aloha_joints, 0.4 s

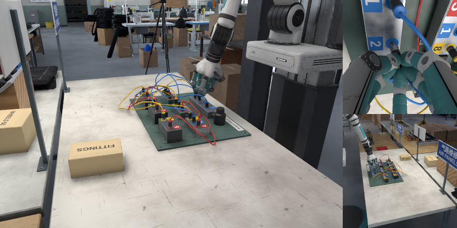R joints -10 21 139 -55 19 113, 441 -3 85, 19 -24 -95, 60 -74 31, 6, tips 0 -11 147, 12 -4 148, 5 9 146, -7 9 146, -12 -4 148. Torso joints 728. Base. Camera 915 960 437, -31 -87 -39, -94 34 0
[-0.167, 0.362, 2.431, -0.968, 0.331, 1.980, 0.04, 0.000, -0.011, 0.147, 0.012, -0.004, 0.148, 0.005, 0.009, 0.146, -0.007, 0.009, 0.146, -0.012, -0.004, 0.148, 0.728, 0.000, 0.000, 0.000]

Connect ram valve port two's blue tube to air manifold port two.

[-0.122, 0.360, 2.407, -0.631, 0.316, 1.611, 0.00, 0.000, -0.011, 0.147, 0.010, -0.003, 0.147, -0.001, 0.003, 0.142, 0.001, 0.006, 0.142, -0.011, -0.003, 0.147, 0.728, 0.000, 0.000, 0.000]
